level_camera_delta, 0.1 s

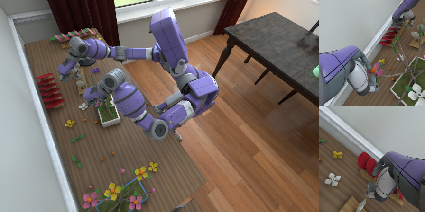R -448 765 661, -4 100 -4, -76 -6 -65, 9, tips 17 30 106, 17 65 108, 6 43 74, -10 40 66. L -236 677 454, -3 100 0, 100 2 5, 8, tips 17 -30 106, 18 -62 105, 7 -44 74, -10 -40 66. Base. Camera 923, 9 83 56, 99 -11 0

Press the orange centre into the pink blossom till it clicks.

R499501499500500500499t500500500i500500500m500500500r500500499 L500495498499500497506t500502500i497491508m500500500r500500500 B500500500
